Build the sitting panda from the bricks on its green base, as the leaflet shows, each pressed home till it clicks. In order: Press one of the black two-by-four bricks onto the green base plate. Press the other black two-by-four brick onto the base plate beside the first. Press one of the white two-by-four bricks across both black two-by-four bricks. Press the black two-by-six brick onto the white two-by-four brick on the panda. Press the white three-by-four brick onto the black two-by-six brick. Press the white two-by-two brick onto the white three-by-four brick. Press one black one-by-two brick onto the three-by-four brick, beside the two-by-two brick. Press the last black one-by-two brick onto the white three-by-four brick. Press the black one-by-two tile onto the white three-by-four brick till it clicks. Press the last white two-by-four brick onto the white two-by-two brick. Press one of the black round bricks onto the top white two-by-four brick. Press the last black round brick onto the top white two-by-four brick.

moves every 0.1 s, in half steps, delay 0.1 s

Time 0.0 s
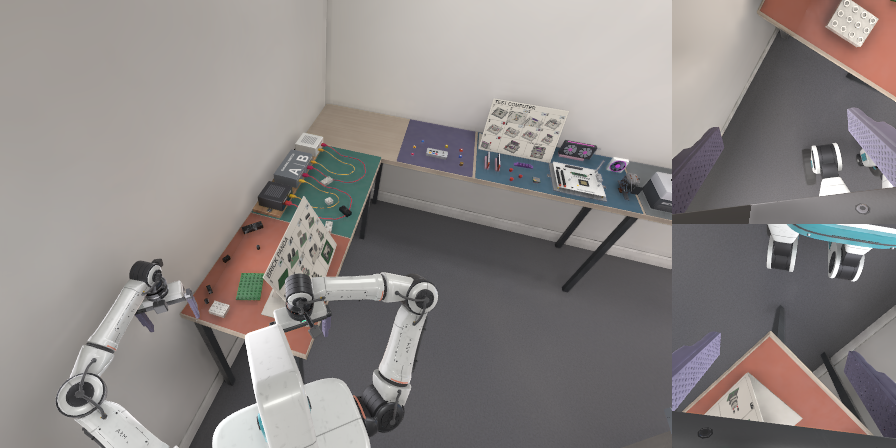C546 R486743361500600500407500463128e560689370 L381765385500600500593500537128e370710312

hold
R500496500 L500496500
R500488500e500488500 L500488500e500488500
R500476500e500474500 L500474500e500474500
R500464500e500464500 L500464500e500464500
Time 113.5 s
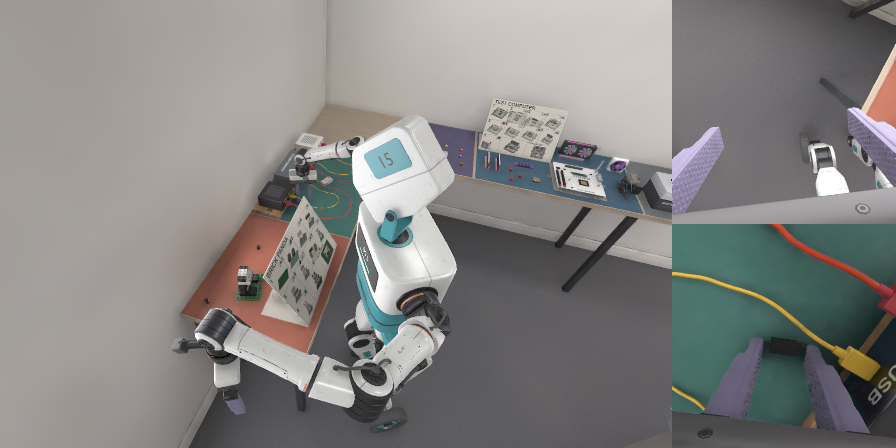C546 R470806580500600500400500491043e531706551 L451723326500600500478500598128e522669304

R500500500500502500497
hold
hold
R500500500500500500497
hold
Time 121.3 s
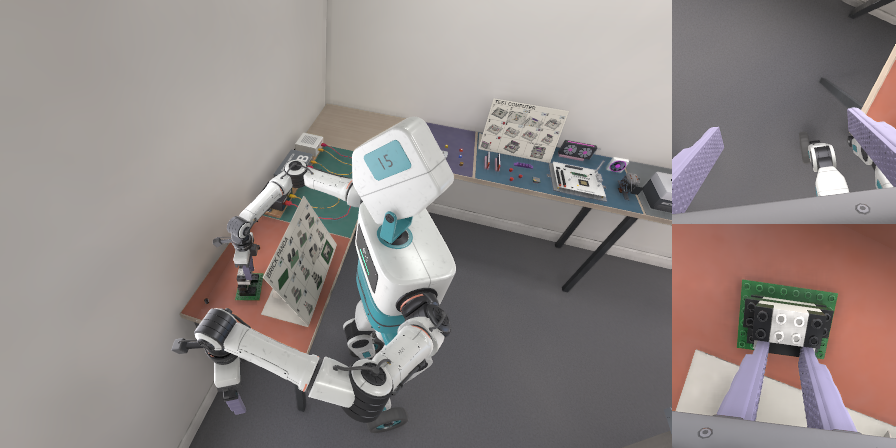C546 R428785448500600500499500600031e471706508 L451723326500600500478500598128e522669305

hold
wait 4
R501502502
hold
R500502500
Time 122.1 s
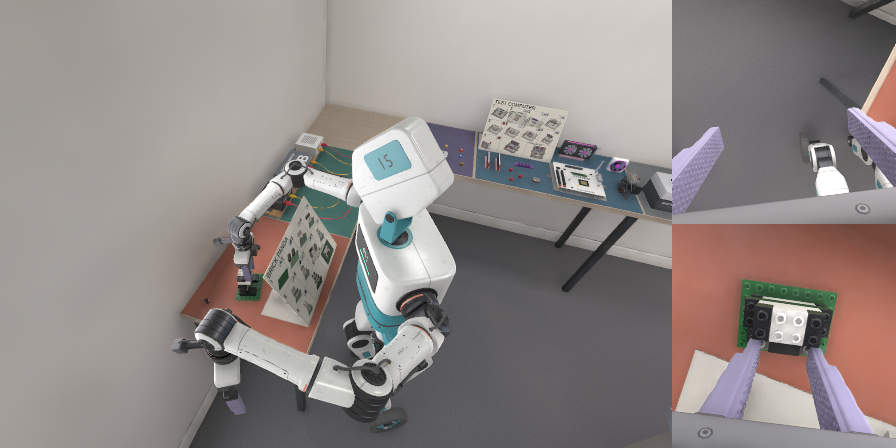C546 R428785448500600500499500600047e472706508 L451723326500600500478500598128e522669305

hold
hold
R500492500
R500482500
R500480500
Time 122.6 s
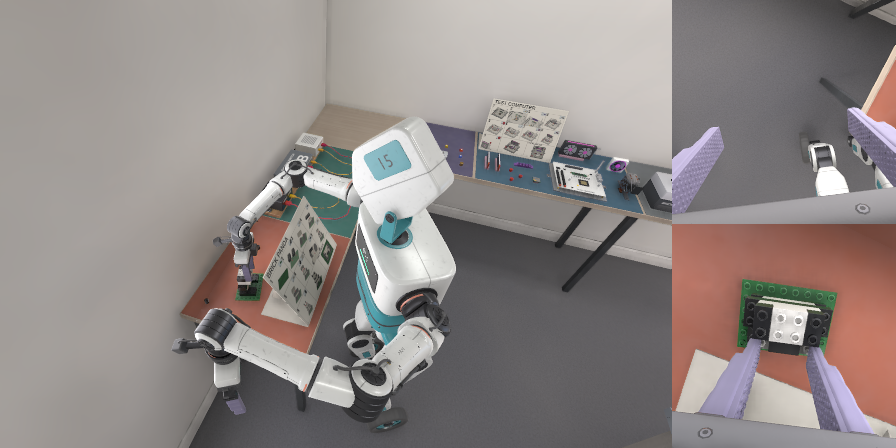C546 R428784448500600500499500600047e472706508 L451723326500600500478500598128e522669305

R500486500
R500492500
hold
hold
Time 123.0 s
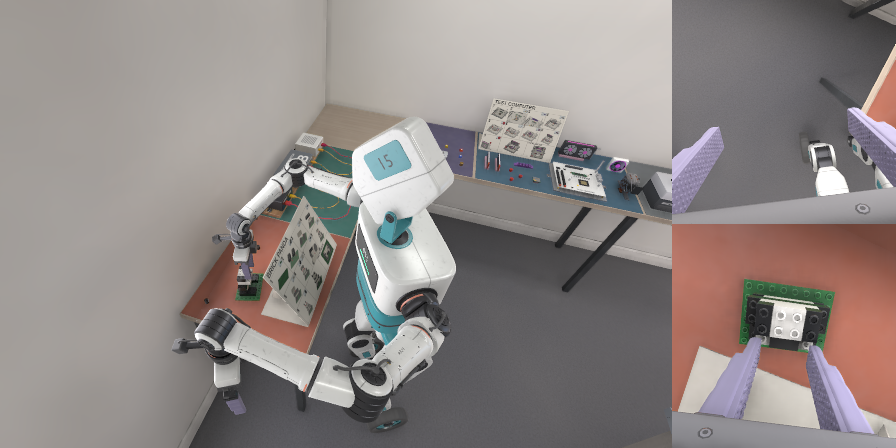C546 R428781448500600500499500600047e472705508 L451723326500600500478500598128e522669305

R500500500500500500460
R500500500500500500460
R500500500500500500460
hold
R500500500500500500460
R500500500500500500476
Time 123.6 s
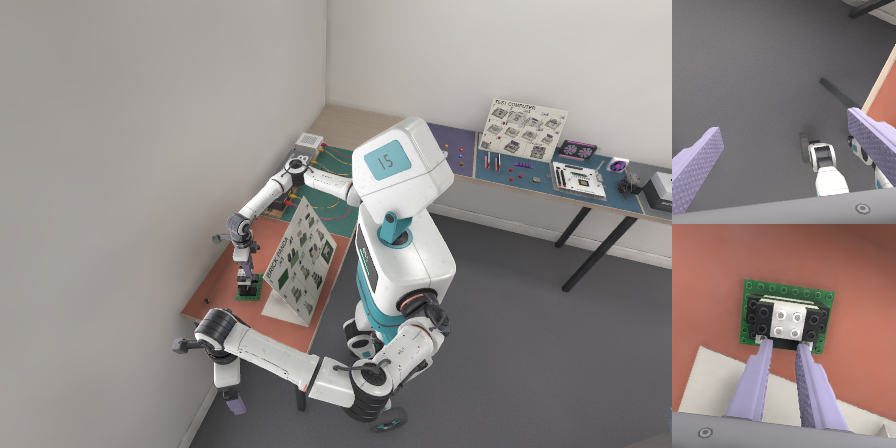C546 R428781448500600500499500600013e472705508 L451723326500600500478500598128e522669305

hold
hold
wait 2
R499510498
R500520500
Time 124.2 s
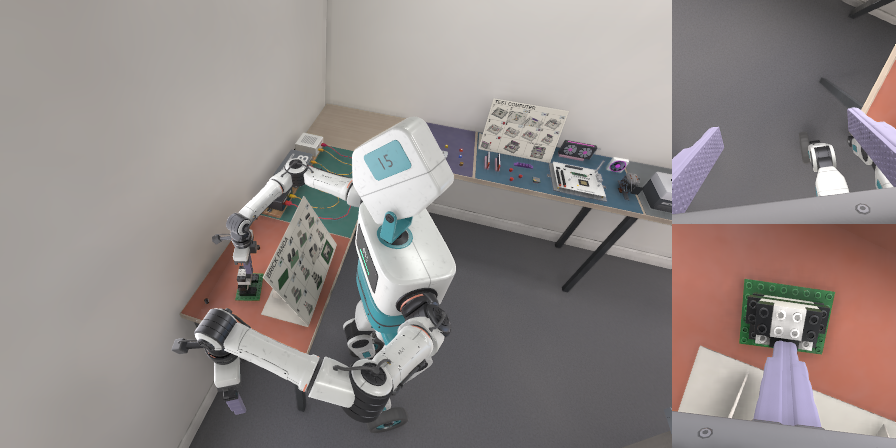C546 R428781448500600500499500600000e472705508 L451723326500600500478500598128e522669305

R500522500
R500518500
R500514500
R500516500
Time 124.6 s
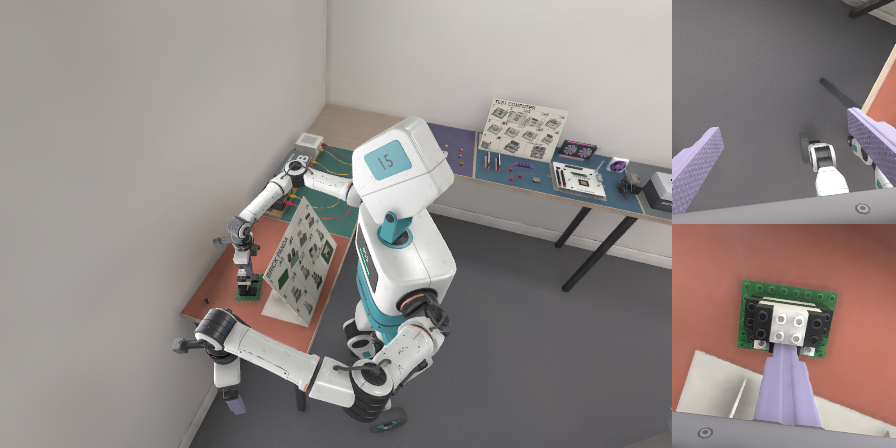C546 R428784448500600500499500600000e471706508 L451723326500600500478500598128e522669305

hold
hold
hold
R500500500
R500484500
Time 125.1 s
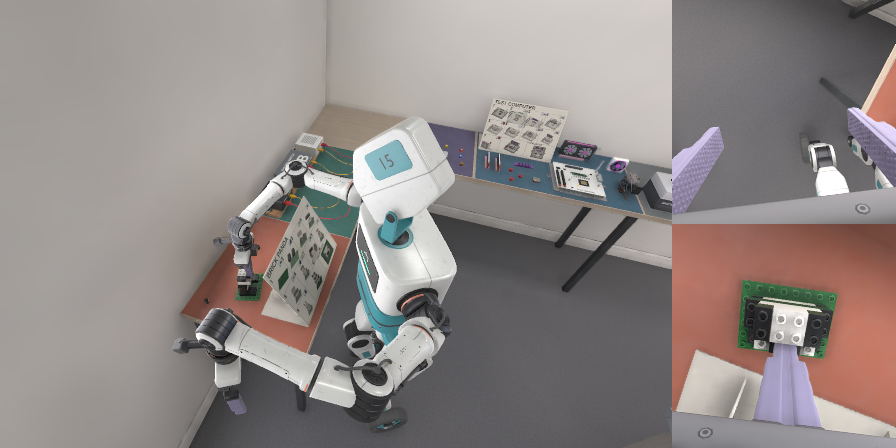C546 R428784448500600500499500600000e471707508 L452723326500600500478500598128e522669305

R500460500
R504444505
R508452525
R515468551500500500540
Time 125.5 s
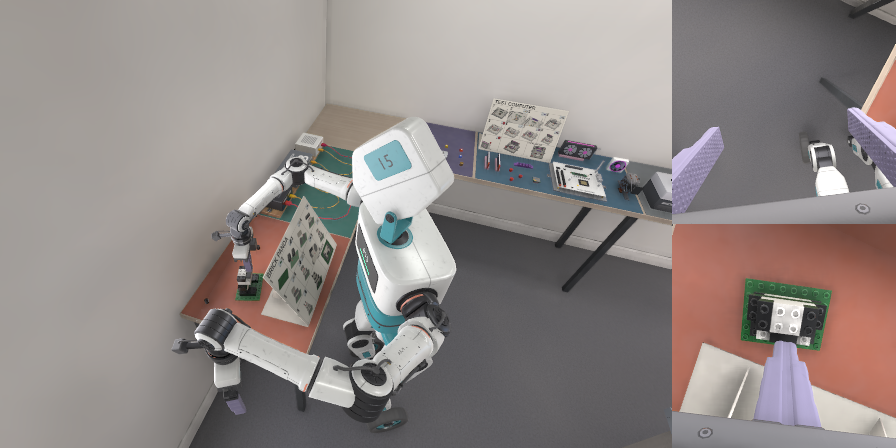C546 R428776449500600500499500600000e472704509 L451723326500600500478500598128e522669305

R524476577502500499540
R530478593502496499540
R534482600502490496540e554492569
R535484602503484495540e558492564 Le500500500
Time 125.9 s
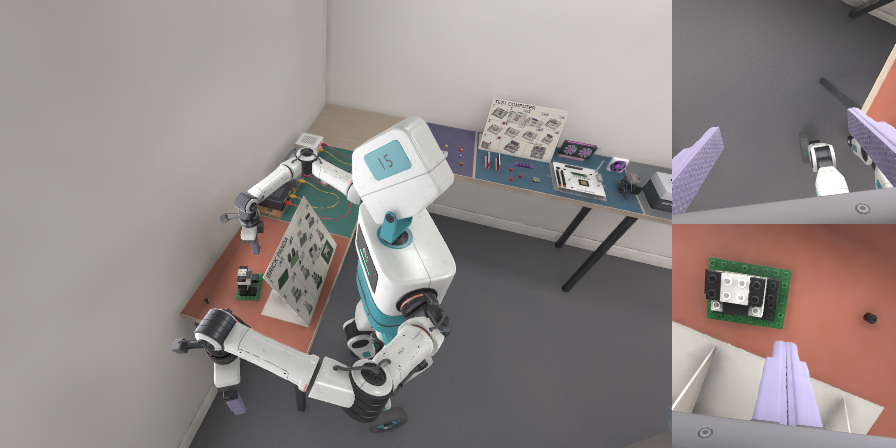C546 R434770467500600500497500600010e480702522 L451723326500600500478500598128e522669305

R538488602505480493531e561494558
R539490604506478492500e560502551
R538490602506476492500
R538492602506476492500
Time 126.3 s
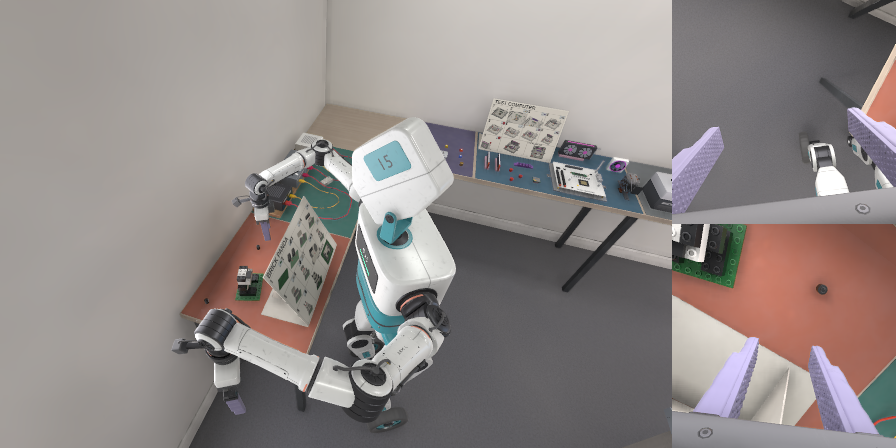C546 R441768487504600503484497599052e494701535 L451723326500600500478500598128e522670305

R538494602506476492500
R539496604505476490500
R542498604505478490500
R543500603505478490500
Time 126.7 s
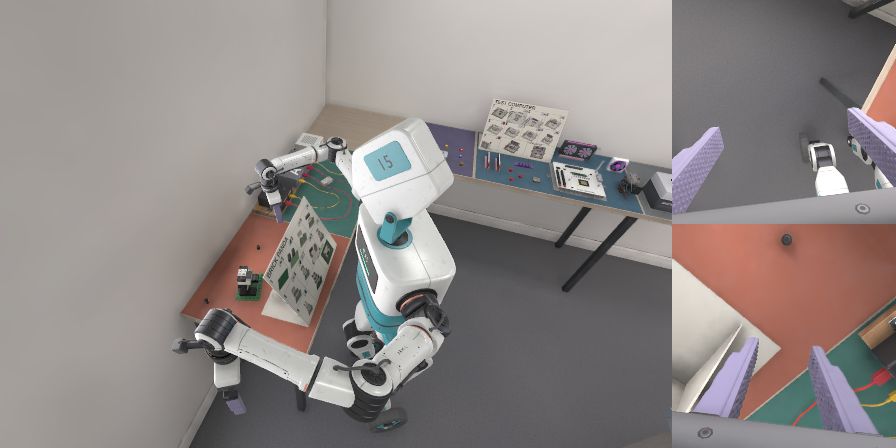C546 R450766510509599508465496594052e508703544 L451723326500600500478500598128e522670305

R542502601505476490500
R542504601505476490500
R543506603505476490500
R543508603505476490500
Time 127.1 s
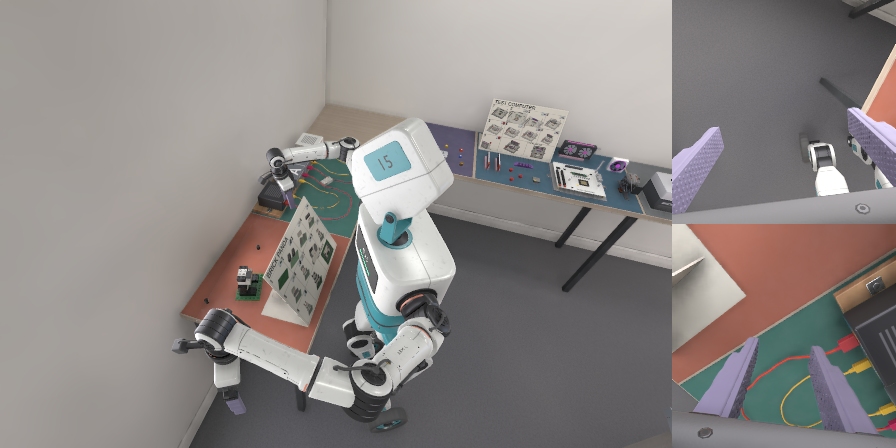C546 R459767532513598513449496586052e521705549 L451723326500600500478500598128e522670305

R545510601504476489500
R545514598504478489500
R545516598506478489500
R545518598505480490500
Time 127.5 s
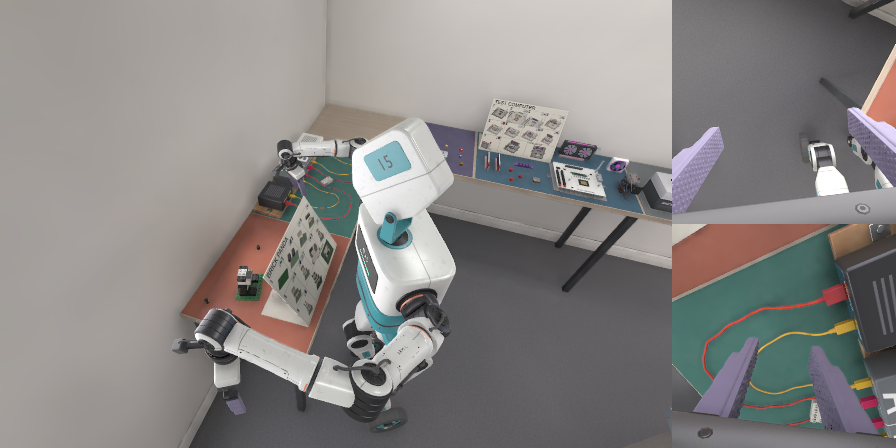C546 R471770558519596519433499574052e532707551 L451723326500600500478500598128e522670305

R545522596502486493500e534506503 Le499500498
R545526596502492496500e533508501
R544528594e530502501
R544532594504500499500e526500499
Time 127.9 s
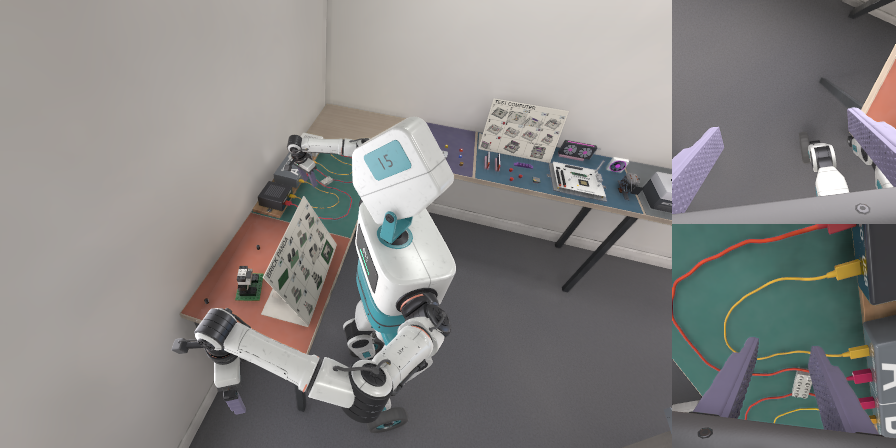C546 R481775579522595522426501568052e539708551 L451723326500600500478500598128e522670305

R543534593e517506498
R543538590
R543542590
R540544587
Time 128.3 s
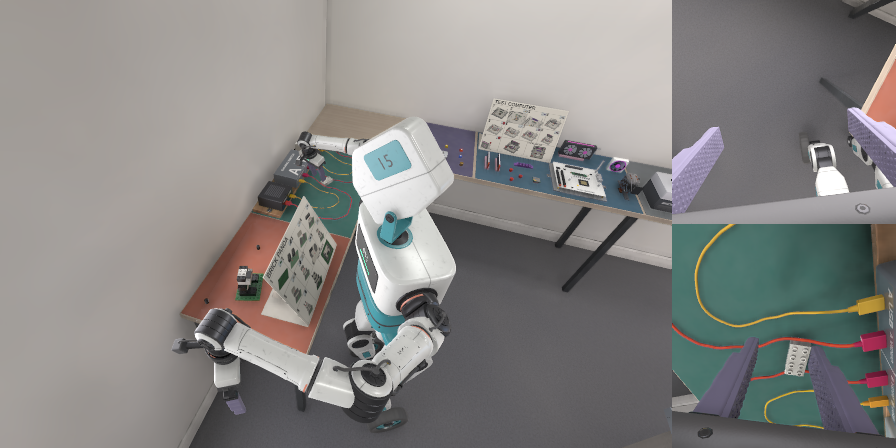C546 R491783600522595523427501568052e542708551 L451723326500600500478500598128e522670304

R534544576
R528540563
R518530542
R507520523
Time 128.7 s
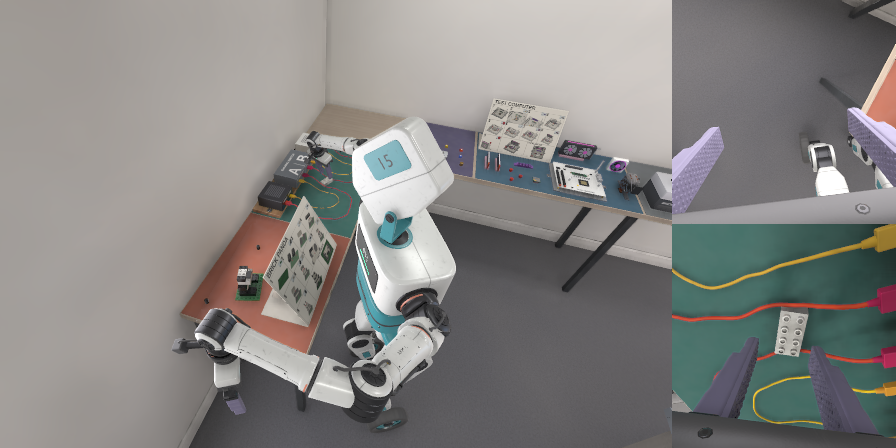C546 R499792616523595523427501568052e537708551 L451723326500600500478500598128e522670304

R501510510
hold
hold
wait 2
R497510497
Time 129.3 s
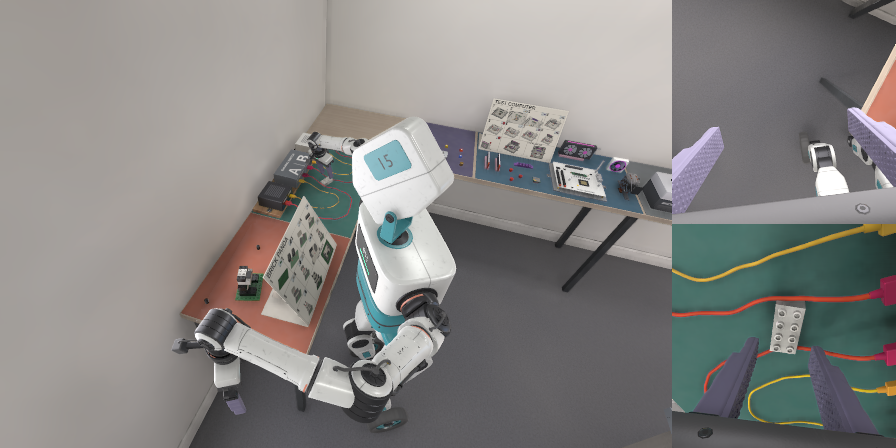C546 R499794618522595524426500568052e535708551 L451723326500600500478500598128e522670304

R496522495
R497536497
R499542498501500502460
R500534500501500502460
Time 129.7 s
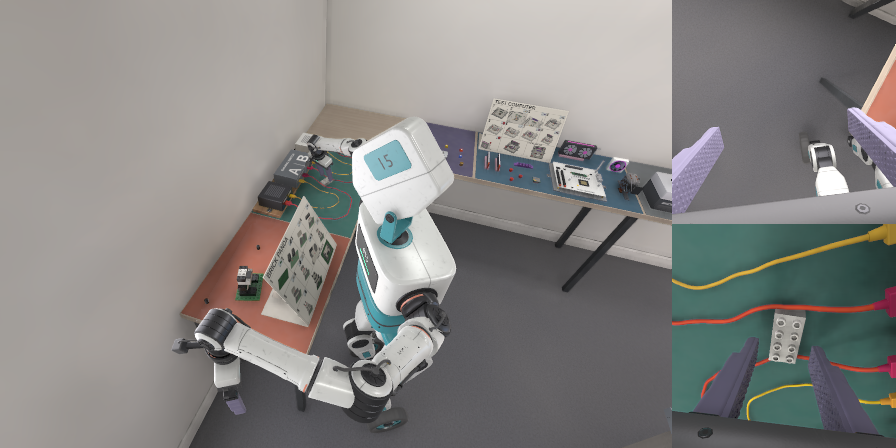C546 R499799617522595524426500568052e533708551 L451723326500600500478500598128e522670305

R500522500500500500460
R500510500500500500460
R500504500500500500490
R500504500500500500490
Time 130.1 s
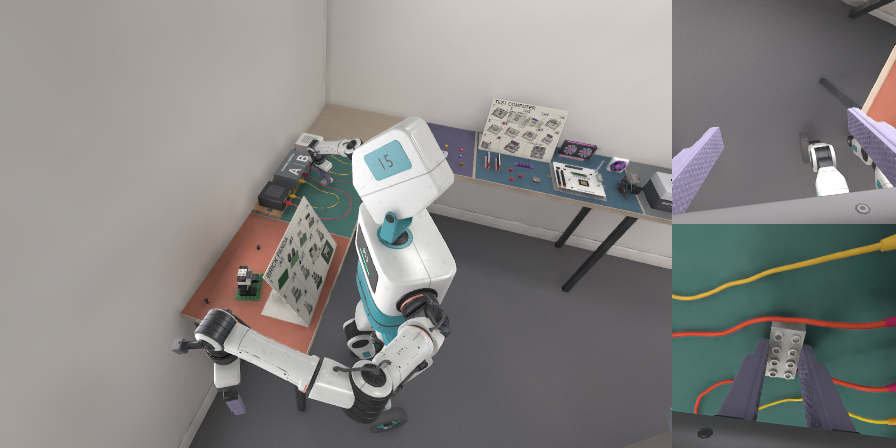C546 R499804617522594524426500568030e530709550 L451723326500600500478500598128e522670305

R500504500500500500490
hold
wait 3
R500490500
R500474500
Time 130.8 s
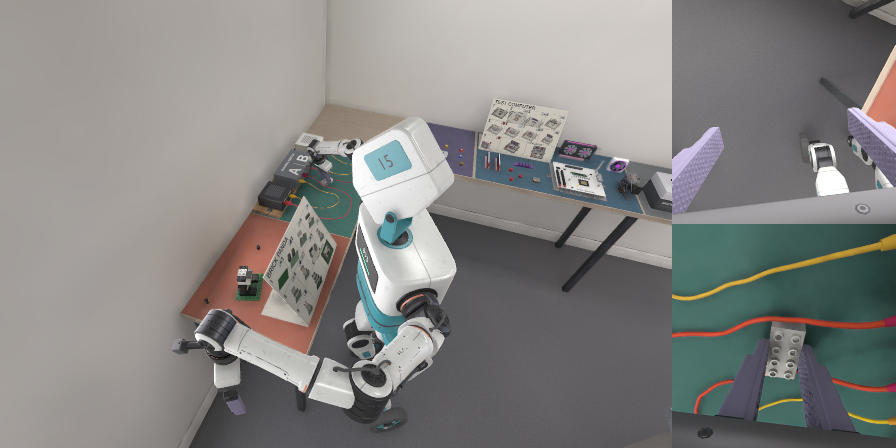C546 R499804617522595524427500568030e530709550 L451723326500600500478500598128e522670304

R500454500
R499444496
R492448478499500498500
R479456457
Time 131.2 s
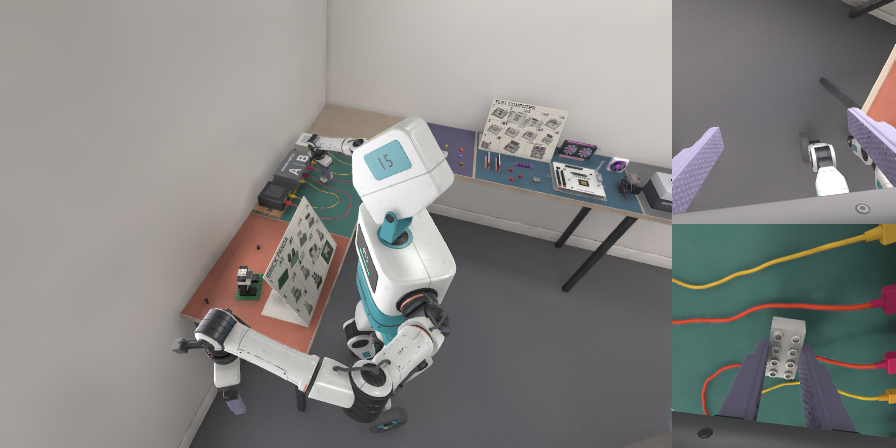C546 R498795617522595524427499568030e535708551 L451723326500600500478500598128e522670305

R467460434
R459462419
R455466414497498497500e504500499
R453470411496494495500e492504499
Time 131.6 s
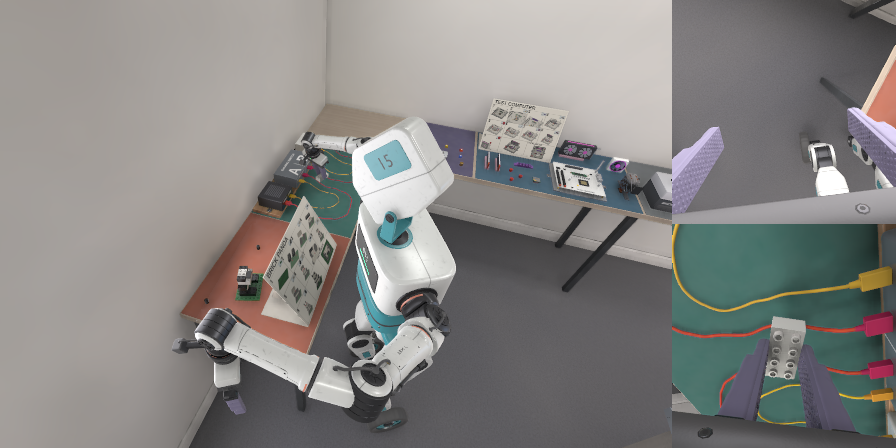C546 R492785603522595524426500568030e541706551 L451723326500600500478500598128e522670305

R449472410496490495500e482502500
R448474412496488495500
R448478412495486497500
R449480410496486498500
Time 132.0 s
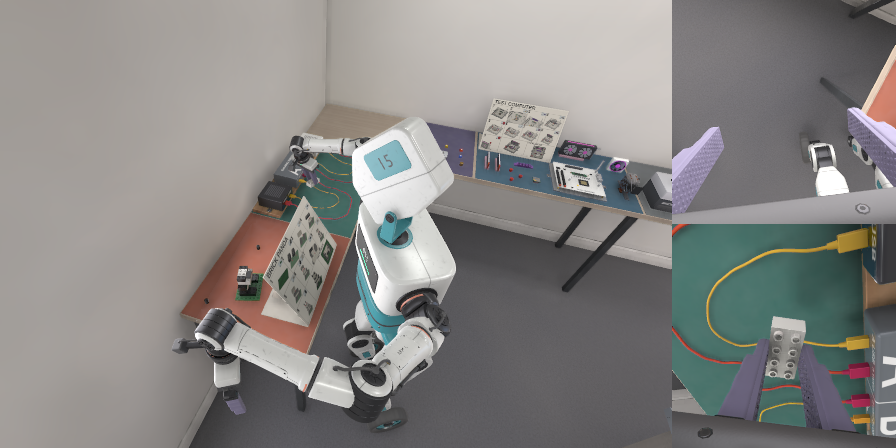C546 R481779584523594524422503562030e538706551 L451723326500600500478500598128e522670305

R449482410496486498500
R449484410495486497500
R449486410495486497500
R449488410496484498500
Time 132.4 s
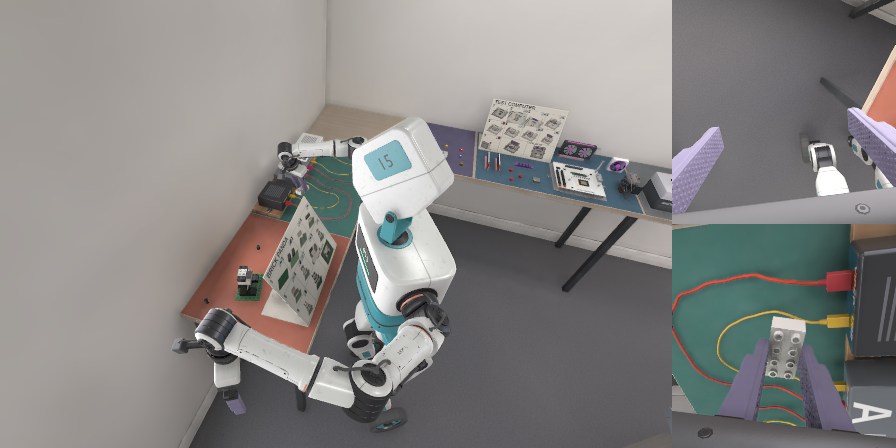C546 R469774564522595524415506553030e529706550 L451723326500600500478500598128e522670305

R450488408497484500500
R452490407497486500500
R452492407497486500500
R453492409498486501500
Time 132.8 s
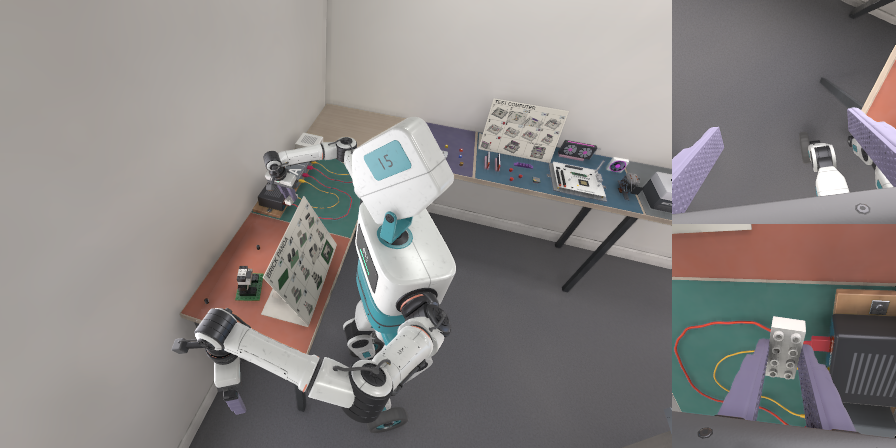C546 R458772543520595525410508543030e516705547 L451723326500600500478500598128e522670305

R456494406498486501500e440490473 Le500500500
R456496406498486501500
R455494404498484504500
R457498405498484504500
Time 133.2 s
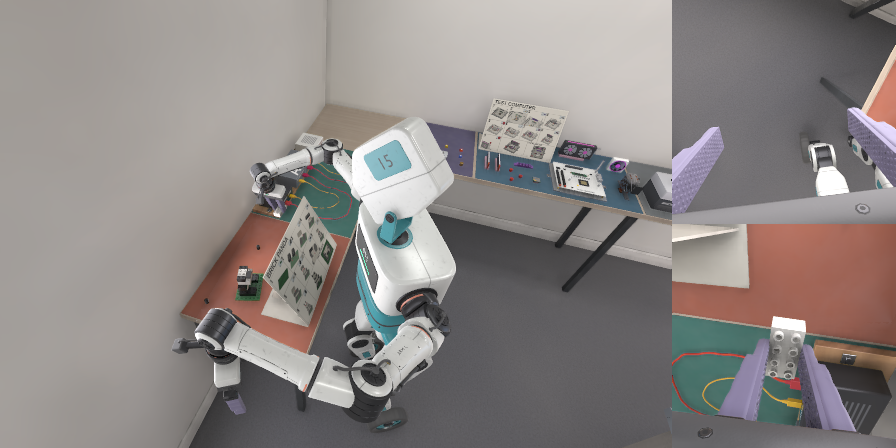C546 R447770522517595526406508532030e502704541 L451723326500600500478500598128e522670305

R459498403501486504500
R460498405501486504500
R460498405501484504500
R462500404501486504500
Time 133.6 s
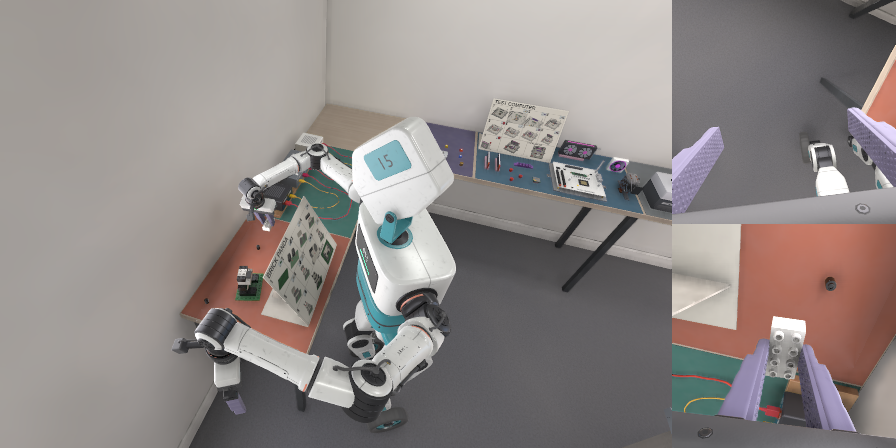C546 R438770501511595528402505521030e488703530 L451723326500600500478500598128e522670305

R463500402501486504500e445494434
R463500402501484504500e450492430
R463502402501484504500e453494424
R465504401501486504500
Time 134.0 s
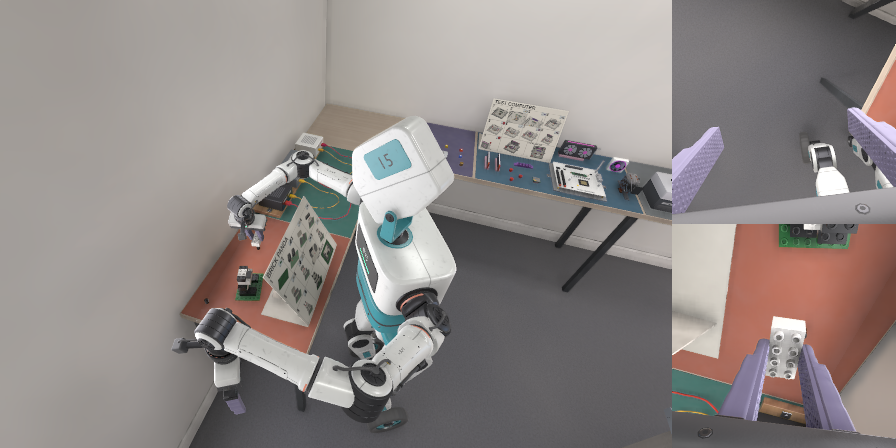C546 R430770479505595531400502510030e476702515 L451723326500600500478500598128e522669304

R468504401503488503500
R472506406503490503500
R475508419500492503500
R481512438
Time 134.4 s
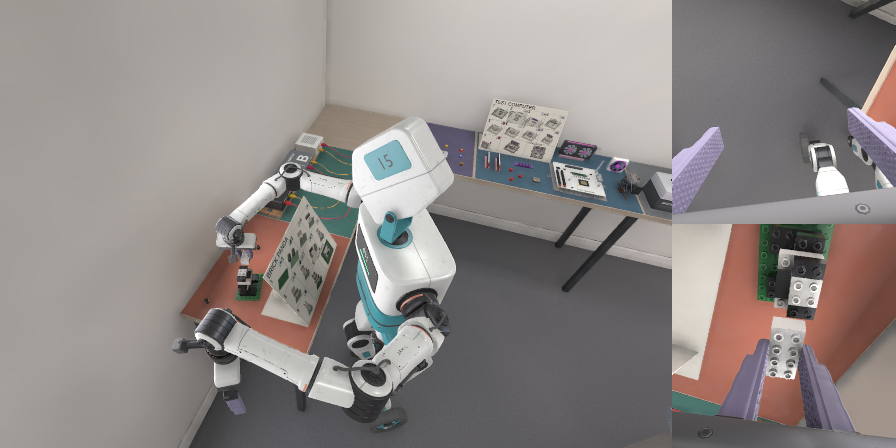C546 R423771457500594533400500500030e467702495 L451723326500600500478500598128e522670305

R490516464
R495518485
hold
hold
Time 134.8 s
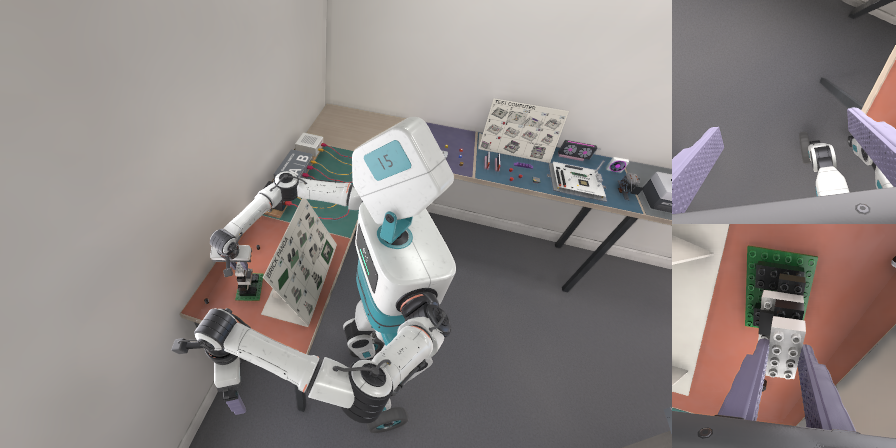C546 R420774448499595532400500499030e465704487 L451723326500600500478500598128e522670305

hold
R500500500
R500502500
R501508502
R501514502
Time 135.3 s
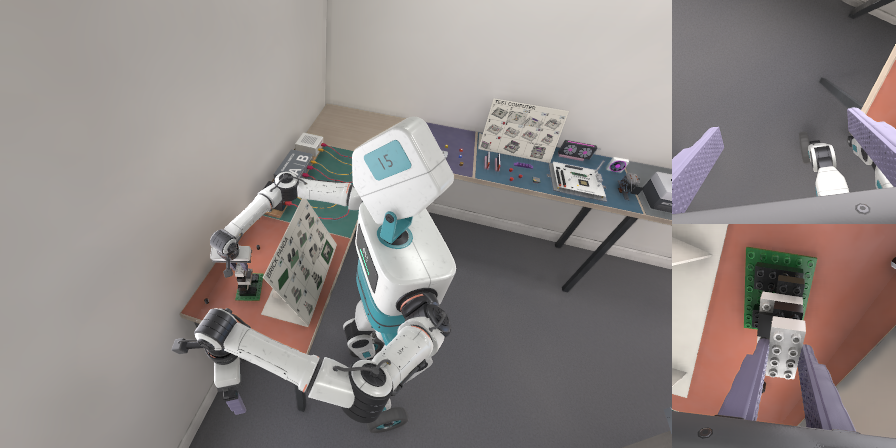C546 R420774448499595532400499499030e465704487 L451723326500600500478500598128e522670304

R500516500
R500512500
R500506500
hold
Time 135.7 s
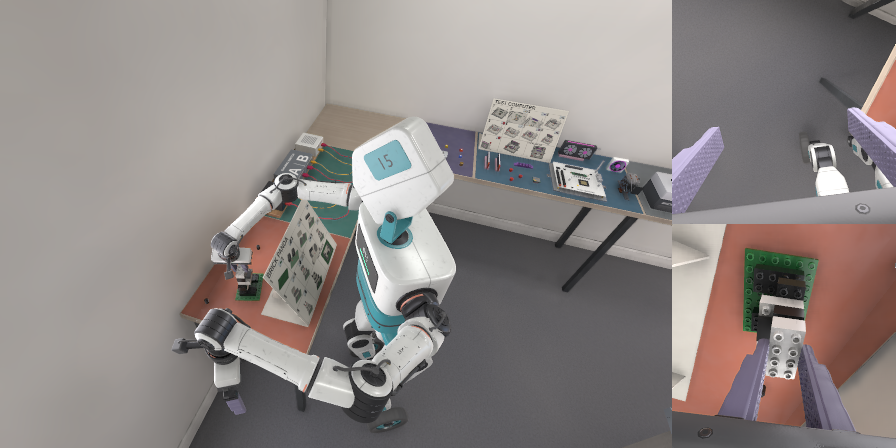C546 R420777448499595532400499499030e465705487 L451723326500600500478500598128e522670305

hold
R500500500
R502494499
hold
R502498499
R500506500
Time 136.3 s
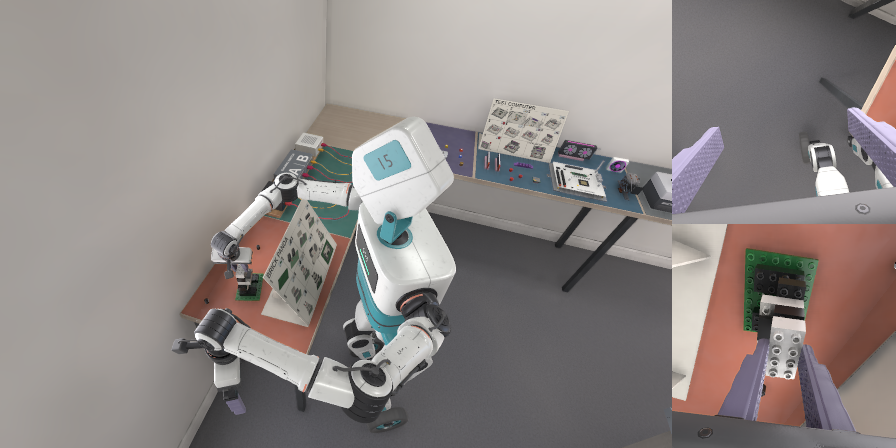C546 R420776448499595532400499499030e465705487 L451723326500600500478500598128e522670304

R500510500
hold
hold
R500514500
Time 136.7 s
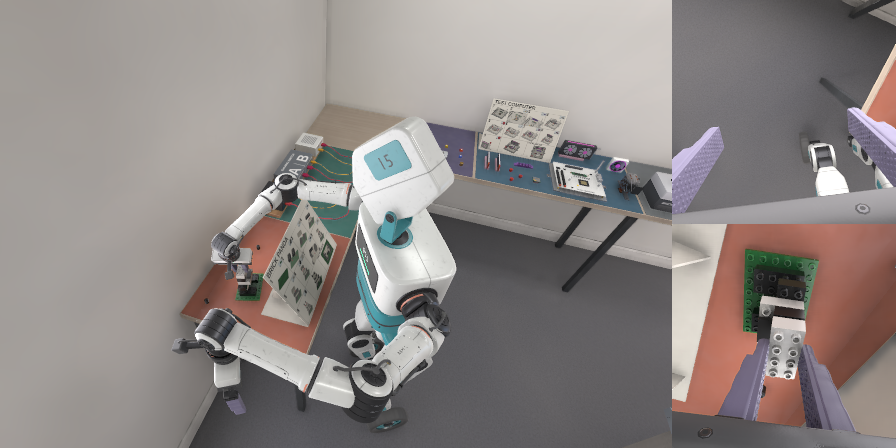C546 R420777448499595532400499499030e465706487 L451723326500600500478500598128e522670304

R500524503
R501532504497500500500
R500538506496500498500
R500536506
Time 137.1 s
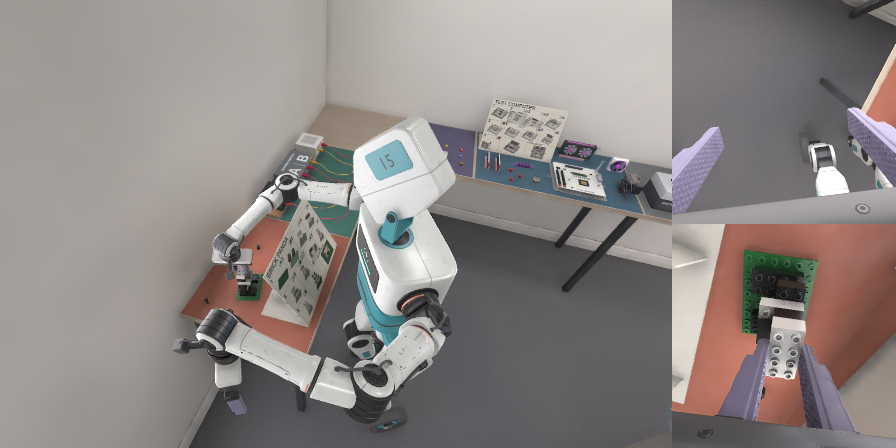C546 R420778448498595532400499499030e465706487 L452723326500600500478500598128e522670304

R501532504
R500516503499500498500
R500502500502500499500
R500498500
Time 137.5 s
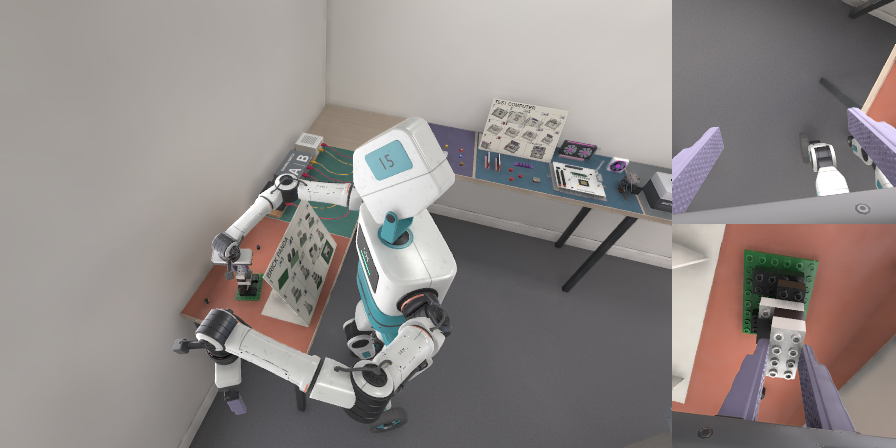C546 R420778448499595532400499499030e465706486 L451723326500600500478500598128e522670304

hold
hold
hold
R500498500500500500517
hold
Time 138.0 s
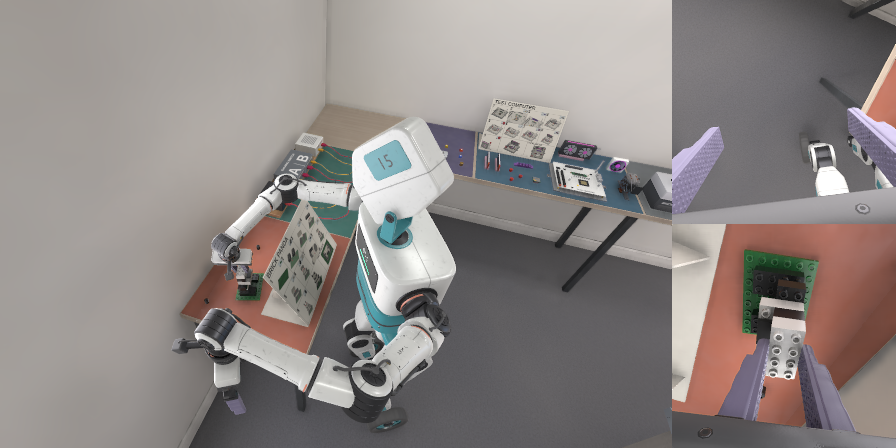C546 R420778448499595533400500499030e465706486 L451723326500600500478500598128e522670305

hold
hold
hold
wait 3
R500488500
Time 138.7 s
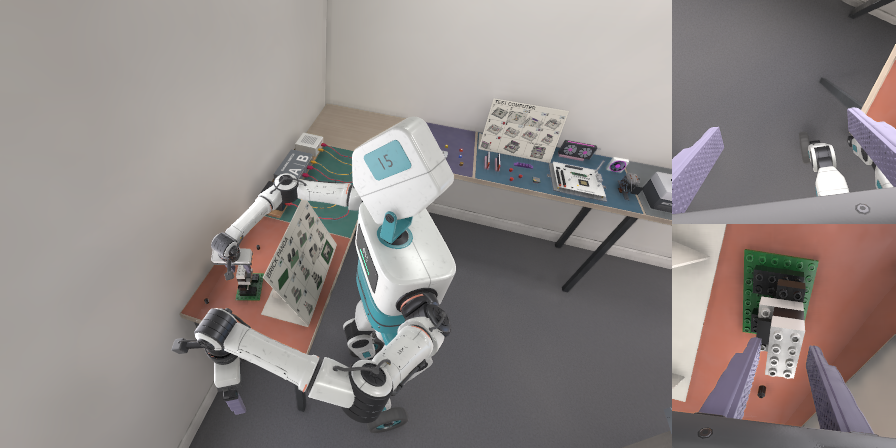C546 R420778448499595533400499499047e465706486 L451723326500600500478500598128e522670305

R500472500
R500454500
R501444502
R502456514498502501500
